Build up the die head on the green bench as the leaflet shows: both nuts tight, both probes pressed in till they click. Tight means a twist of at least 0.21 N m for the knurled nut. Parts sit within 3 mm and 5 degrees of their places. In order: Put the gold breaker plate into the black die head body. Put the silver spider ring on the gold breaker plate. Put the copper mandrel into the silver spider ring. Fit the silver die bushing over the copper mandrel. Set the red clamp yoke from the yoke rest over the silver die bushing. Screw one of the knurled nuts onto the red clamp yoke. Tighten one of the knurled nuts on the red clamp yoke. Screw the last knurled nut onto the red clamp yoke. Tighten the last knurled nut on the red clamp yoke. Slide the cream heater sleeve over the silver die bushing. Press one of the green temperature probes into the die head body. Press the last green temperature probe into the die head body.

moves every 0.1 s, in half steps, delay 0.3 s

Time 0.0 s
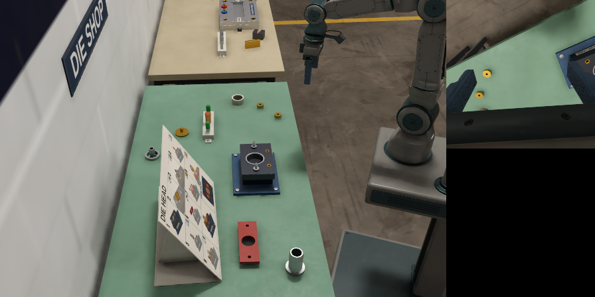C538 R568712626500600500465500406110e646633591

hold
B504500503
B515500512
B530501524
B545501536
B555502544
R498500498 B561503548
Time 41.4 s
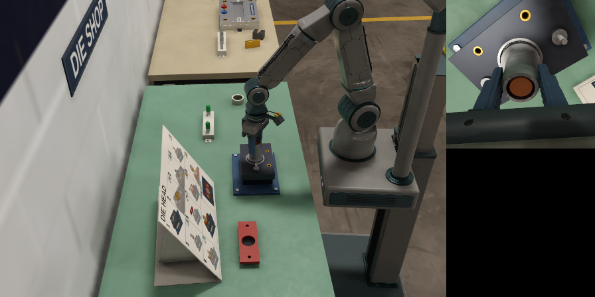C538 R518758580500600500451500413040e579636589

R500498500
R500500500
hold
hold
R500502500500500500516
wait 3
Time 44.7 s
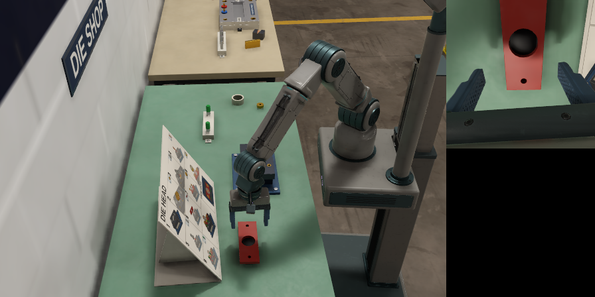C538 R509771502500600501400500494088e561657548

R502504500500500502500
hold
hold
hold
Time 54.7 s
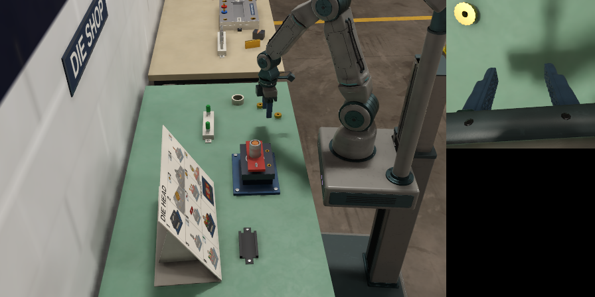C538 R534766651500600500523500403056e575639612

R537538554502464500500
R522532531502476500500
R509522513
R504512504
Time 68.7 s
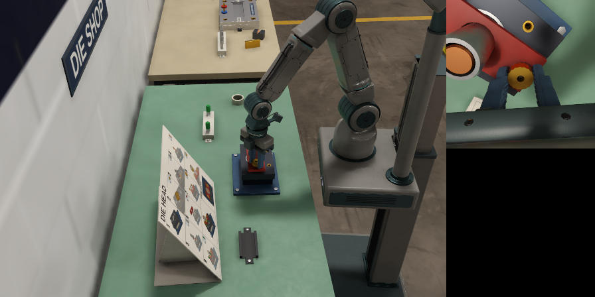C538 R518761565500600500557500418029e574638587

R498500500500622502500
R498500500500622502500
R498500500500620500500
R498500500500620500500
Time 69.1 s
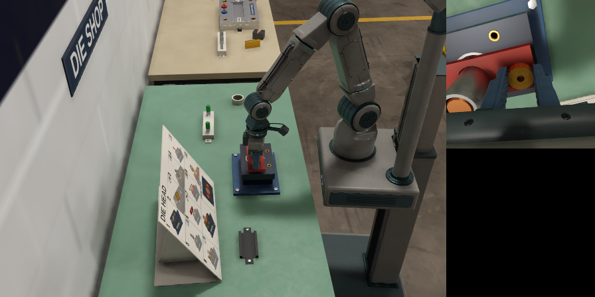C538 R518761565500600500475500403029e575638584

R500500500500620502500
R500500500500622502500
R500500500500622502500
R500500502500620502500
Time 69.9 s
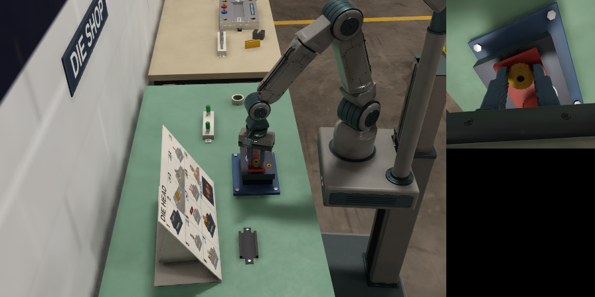C538 R518761565501600500408500540029e577638578

hold
hold
R500500502500492500500
R500500500500452500500
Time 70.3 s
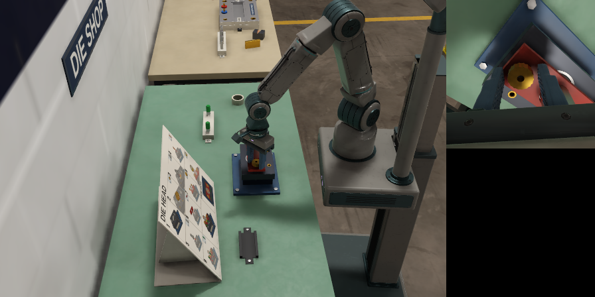C538 R518761565500600500429500570040e577639576

R500500500500408500500
R500498500500384500500
R500498502502378500500
R500500500502378500500
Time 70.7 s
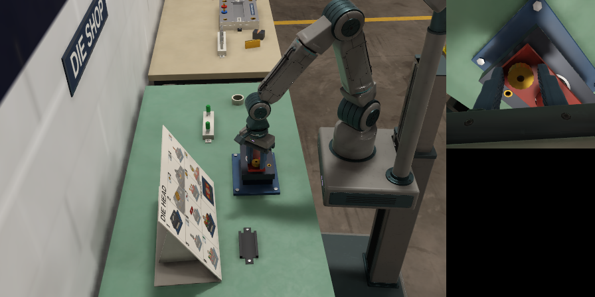C538 R518761565500600500415500553040e577638577

R500500500500380500500
R500500500500380498500
R500500500500380500500
R500500500500378500500
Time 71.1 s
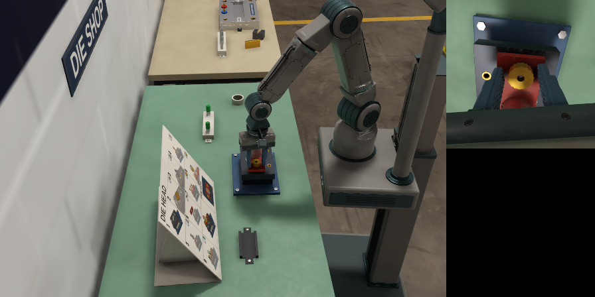C538 R518761565500600500405500469040e576638580

R500500502500378500500
R500500502502380500500
R500500500502380500500
R500500498500378500500
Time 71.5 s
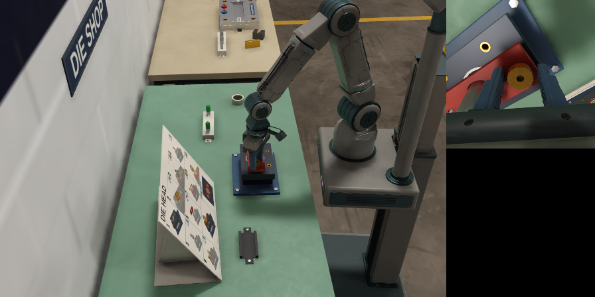C538 R518761565500600500462500408040e575638583

R500500500500378500500
R500500502502380500500
R500500500502380500500
R500500500500380500500
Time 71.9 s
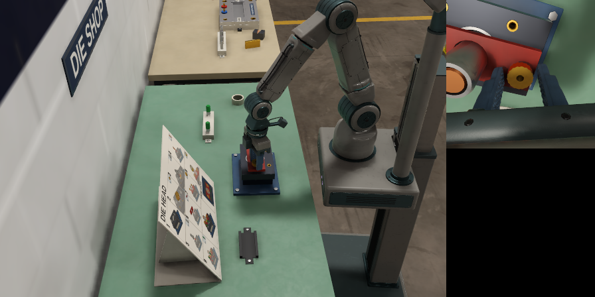C538 R518761565500600500555500417040e574638587

R500500500500380498500
R500500500502378500500e496500508
R500500500500378500500
R500500500500380500500
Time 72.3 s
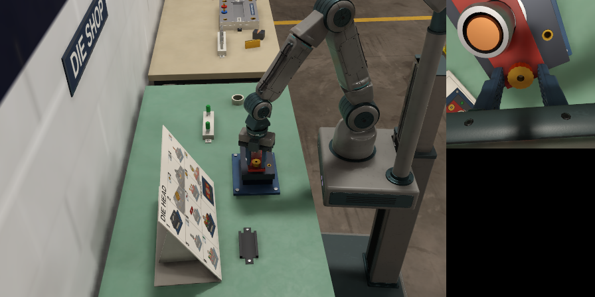C538 R518761565500600500597500477040e573638589

R500500502500380500500
R500500500500378500500
R502500500502384500500
R500500500500412500500
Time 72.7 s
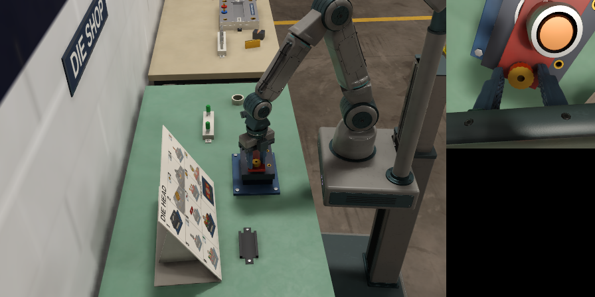C538 R518761565500600500581500559040e572638592

R500500500500444500460
R498498500500474500500
R500498500
hold
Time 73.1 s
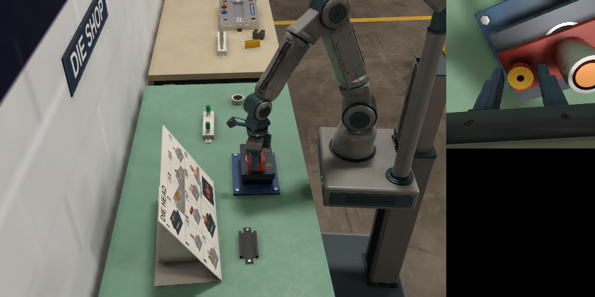C538 R518761565500600500521500598040e571639596

hold
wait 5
R500498500500548500500
R500498500500596500500
R500498500500620500500
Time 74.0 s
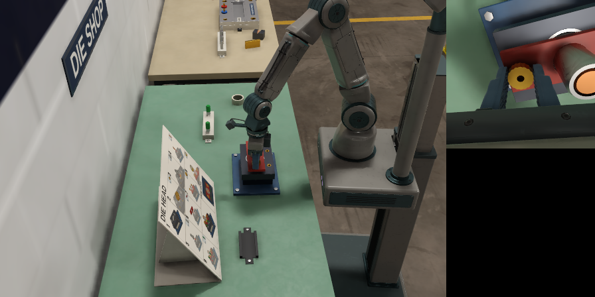C538 R518761565500600500515500599029e570639596

R500498500500620500500
R500498500500620502500
R500498500500620502500
R500498500498622502500
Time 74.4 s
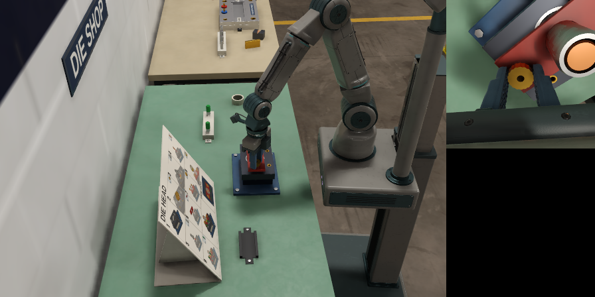C538 R518761565500600500564499577029e571639594

R500498500498622502500
R500498500500620502500
R500498500500620500500
R500498500500622500500
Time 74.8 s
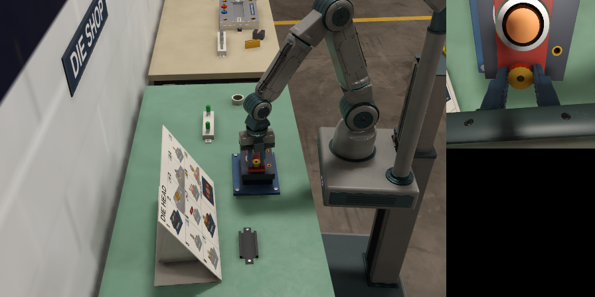C538 R518761565500600500600500502029e573638590

R500498500500622502500
R500498500500622502500
R500498500500620500500
R500498500500620500500
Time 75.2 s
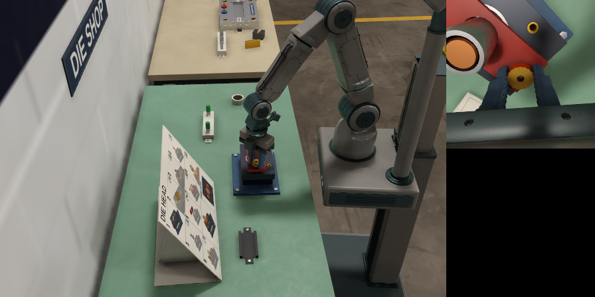C538 R518761565501600500566500425029e574638587

R500498500500620500500
R500498500500622500500
R500498500500622502500
R500498500500622502500
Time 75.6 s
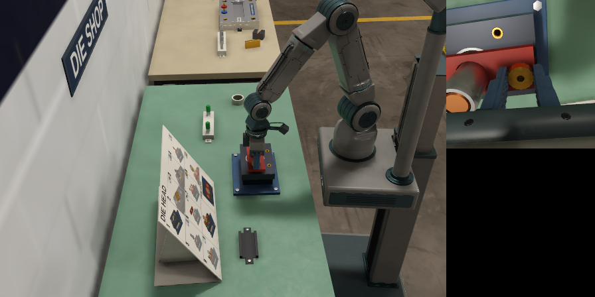C538 R518761565500600500486500401029e575638584

R500498502500620502500
R500498502498620502500
R500498502498620502500
R500498502500622502500
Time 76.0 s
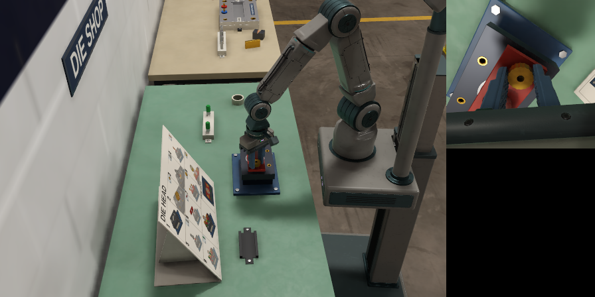C538 R518761565500600500410501457029e576638580

R500498502500616500500
R500498502500588500500
R500498500500556500511
R500498500500528500500
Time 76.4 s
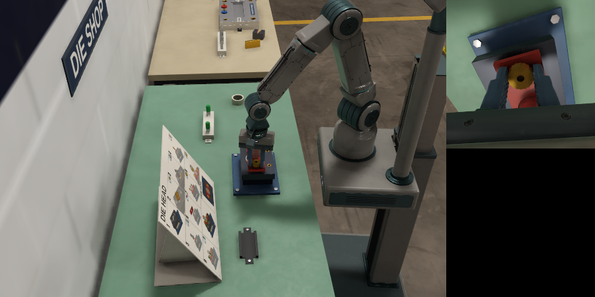C538 R518761565500600500409500540029e577638577

hold
hold
R500500500500490500500
R502500502500450500500
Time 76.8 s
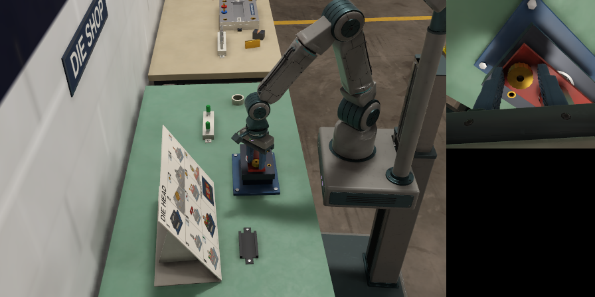C538 R518761565500600500429500570040e577639576

R500500502500408500500
R500500502500384500500
R500498500500380500500
R500498500500380500500
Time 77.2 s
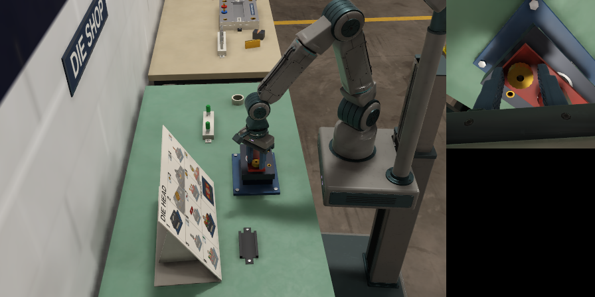C538 R518761565500600500420500560040e577638577

R500500500500380500500
R500500500500378500500
R500500500500378500500
R500500500500380500500
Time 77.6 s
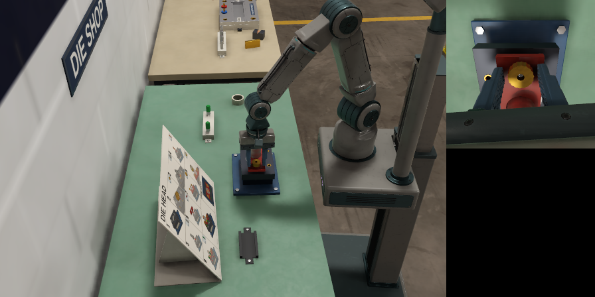C538 R518761565500600500402500480040e576638580

R500500500502380500500
R500500500502380500500
R500500500500378500500
R500500500500378500500
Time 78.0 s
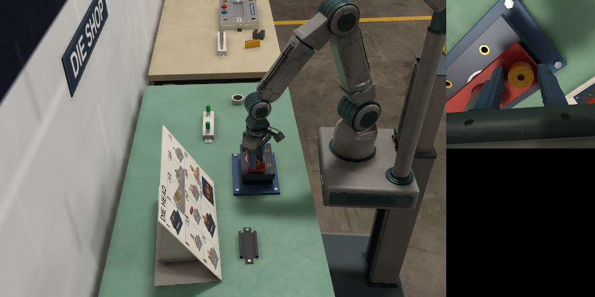C538 R518761565500600500461500408040e575638584

R500500500500380500500
R500500500500380500500
R500500500500380500500
R500500502502378500500
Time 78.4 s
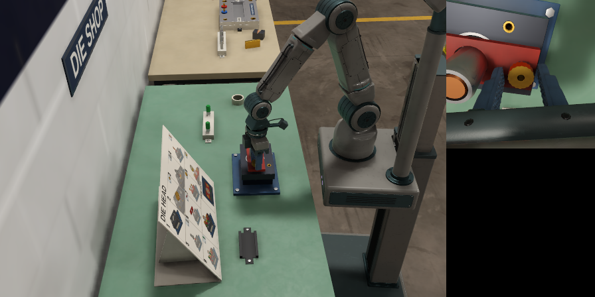C538 R518761565500600500536500407040e574638586

R500500500502378500500
R500500500500380500500e498502508
R500498500500380500500
R500498500500380500500
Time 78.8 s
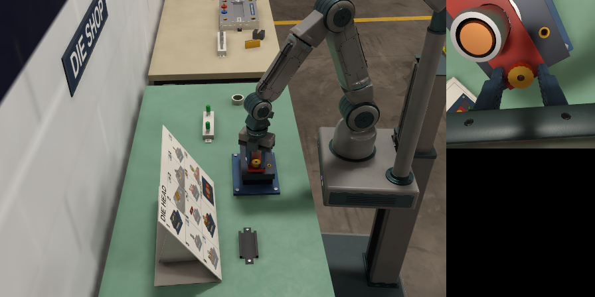C538 R518761565500600500594500467040e573638589

R500500502502378500500
R500502502502378500500
R502500500500384500500
R500500500500412500500
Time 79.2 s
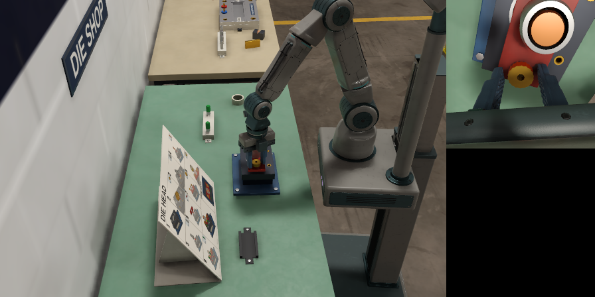C538 R518761565500600500587500550040e572638592

R500500500500446500460
R500500498500474500500
hold
hold
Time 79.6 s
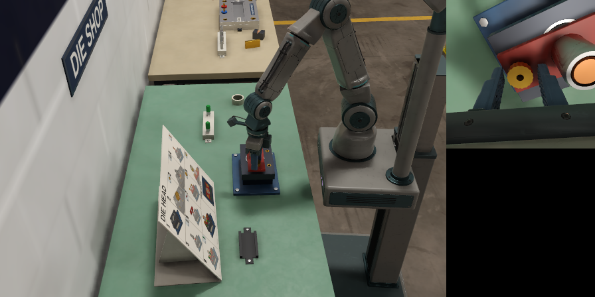C538 R518761565500600500521500598040e571639596

hold
hold
R500500500500548500500
R500500500500596500500
R500500500498620500500
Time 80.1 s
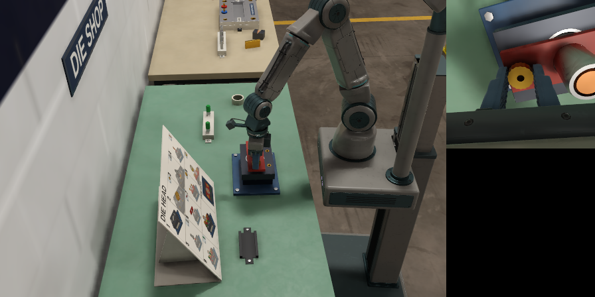C538 R518761565500600500515500599029e571639596

R500500500498620500500
R500500500500620500500
R500500500500622500500
R500500500500622502500
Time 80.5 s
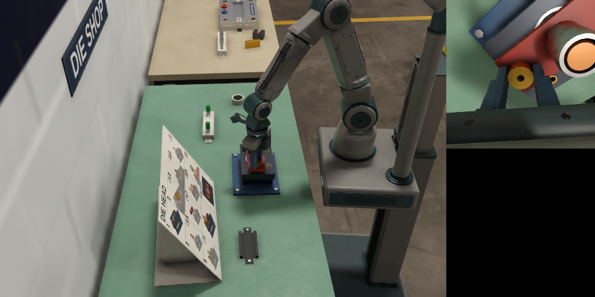C538 R518761565500600500564500577029e571639593

R500500500500620502500
R500500500498620502500
R500500500498622502500
R500500500500622502500
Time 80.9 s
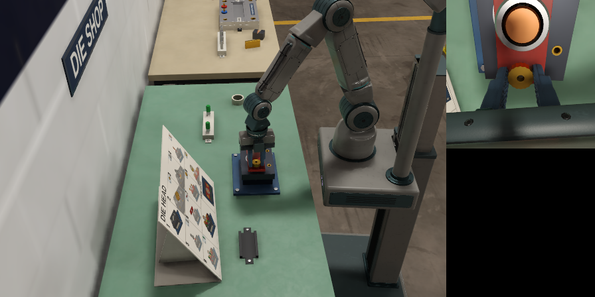C538 R518761565500600501600500501029e573638590

R500500500500620500500
R500500500500620500500
R500500500500620500500
R500500500500622500500
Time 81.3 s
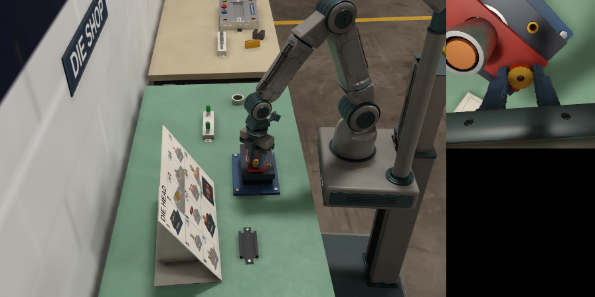C538 R518761565500600500566500425029e574638587

R500500500500622500500
R500500500500622500500
R500500500500620500500
R500500500500620502500
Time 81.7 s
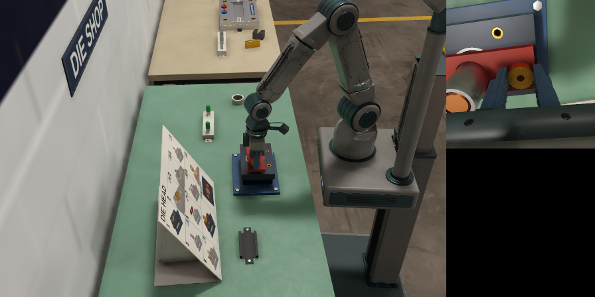C538 R518761565500600500486500401029e575638584

R500500502500620502500
R500500502498622502500
R500500502498622502500
R500500502500622502500
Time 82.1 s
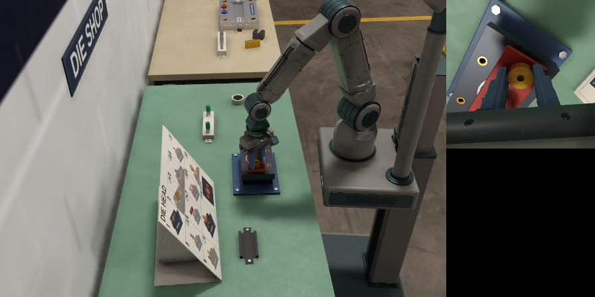C538 R518761565500600500415501447029e576638581

R500500502500616500500
R500500502500588500500
R500498502500556500511
R500498500500526500500
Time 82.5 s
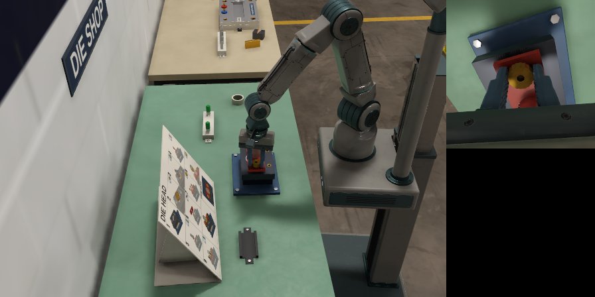C538 R518761565500600500405500531029e577639578

hold
R500500500
R500502500500492500500
R500500502500452500500
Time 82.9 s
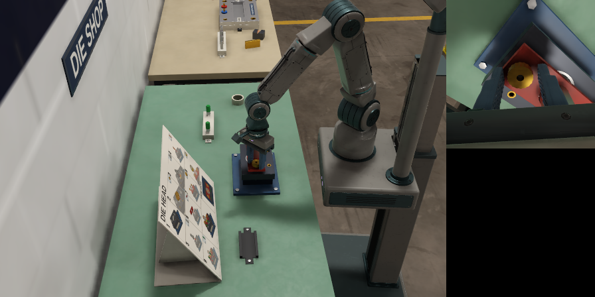C538 R518761565500600500428500570040e577639576

R500500502500408500500
R500500500500384500500
R500500500500380500500
R500500500500380500500
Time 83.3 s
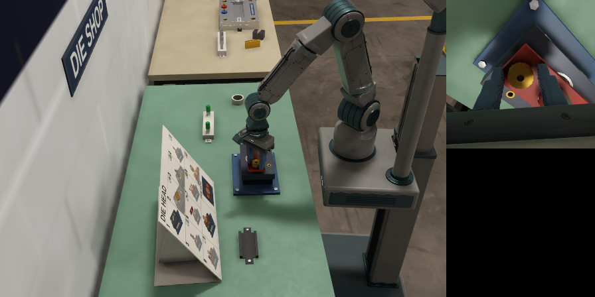C538 R518761565500600500415500552040e577639578

R500500500500378500500
R500500500500378500500
R500498500500380500500
R500498500500380500500
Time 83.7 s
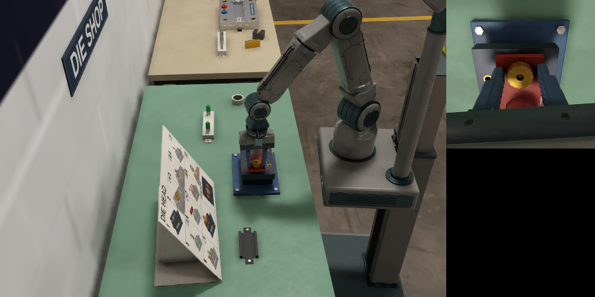C538 R518761565500600500405500470040e576638581

R500500500500378500500
R500500500500378500500
R500500500502380500500
R500500500502380500500
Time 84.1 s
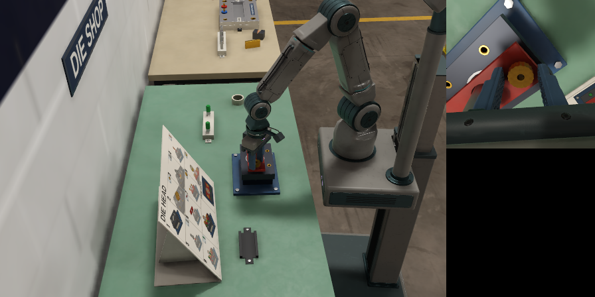C538 R518761565500600500452500412040e575638583

R500500500500380500500
R500500502500380500500
R502500500500380500500
R500500500500378500500
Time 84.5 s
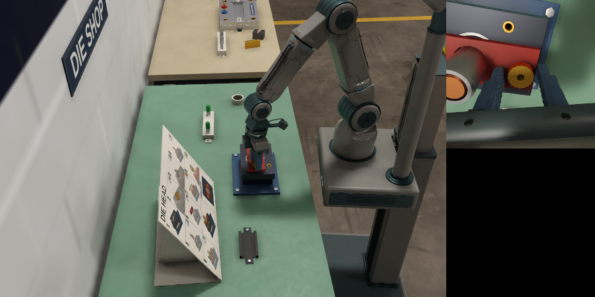C538 R518761565500600500536500407040e574638586

R500500500500378500500
R500500502502378500500
R500500500502380500500
R500500500500380500500
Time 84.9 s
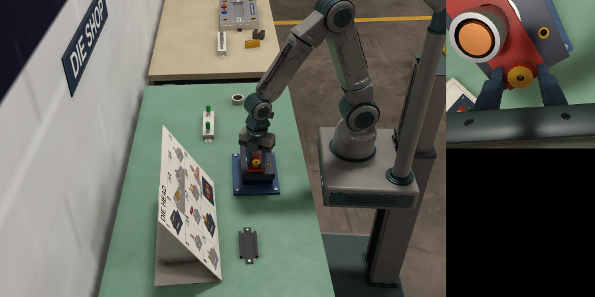C538 R518761565500600500594500466040e573638589

R500500500500380500500
R502500500500380500500e495502512
R500500500500384500500
R500500500500412500500
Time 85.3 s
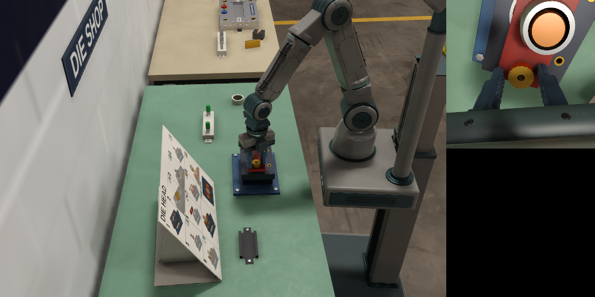C538 R518761565500600500586500550040e572639593

R500500502500444500460
R500500500500474500500
hold
hold
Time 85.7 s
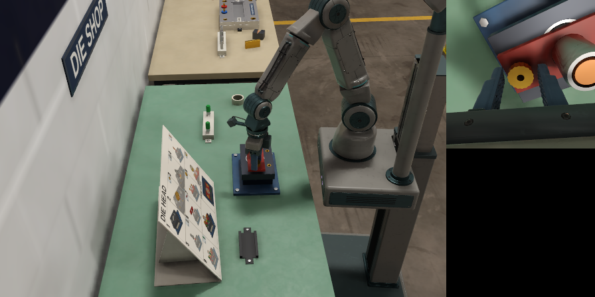C538 R518761565500600500522500598039e570639596

R500500500500500500500
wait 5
R500502500
hold
hold
R500502500500548500500
R500502500500598500500
R500502500500622500500
